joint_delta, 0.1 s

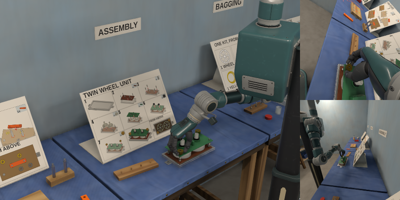R joints 6 31 -57 120 12 -61 15, 315 41 66, 0 -1 -100, 66 75 0, 22, tips 14 28 124, 24 65 125, 6 65 126, -10 41 59, -22 41 53. Torso joints 842. Base. Camera -258 1300 980, 44 -78 -45, -87 -50 1

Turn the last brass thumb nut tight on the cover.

R658556401449791575221504t500497500i500502500m500502500r500500500l501500500 B500500500
